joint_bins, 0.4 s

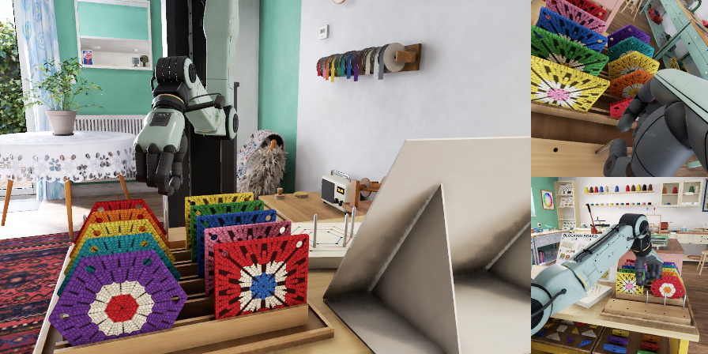R joints 39 -3 120 4 -81 -4, 456 -265 119, 0 1 -100, 83 -56 -1, 4, tips 22 40 129, 24 73 130, 8 52 90, -13 48 80. Torso joints 701. Camera 1164 -453 304, -85 48 -20, 49 87 2

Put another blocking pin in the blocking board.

132 131 122 127 132 128 8 128 128 128 128 128 128 128 128 128 128 128 128 128
